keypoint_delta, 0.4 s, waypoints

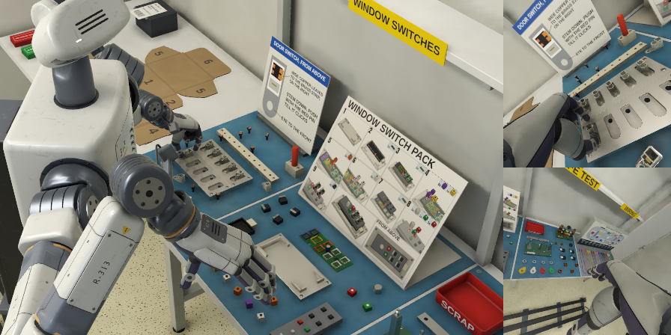R -36 847 783, 0 100 0, 100 0 -5, 96, tips 15 -12 123, 21 106 124, 4 106 125, -13 107 122, -28 104 102. L -178 1359 1764, 3 100 2, -79 3 -61, 18, tips 15 -24 124, 16 -71 125, 6 -43 73, -10 -41 65, -22 -41 58. Base. Camera 1392, 0 63 78, 100 0 0

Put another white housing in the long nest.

R500500500 L496474480500499511502499489t500501500i500501500m500500500r500500500l500501501 B500500500
